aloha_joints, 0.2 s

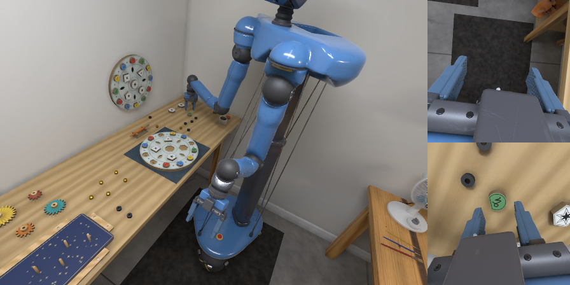R joints 60 5 101 0 -106 -154, 275 -547 60, 0 0 -100, 100 7 0, 47. L joints 44 -7 133 -1 -94 1, 356 487 188, 36 38 -85, 72 -70 0, 94. Torso joints 774. Base. Camera 499 887 880, -24 -76 -61, -97 19 15
[0.767, -0.129, 2.315, -0.018, -1.635, 0.023, 1.00, 1.040, 0.088, 1.763, 0.002, -1.854, -2.683, 0.50, 0.774, 0.000, 0.000, 0.000]

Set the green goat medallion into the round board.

[0.766, -0.130, 2.316, -0.019, -1.635, 0.024, 1.00, 1.038, 0.089, 1.761, 0.000, -1.849, -2.683, 0.50, 0.774, 0.000, 0.000, 0.001]
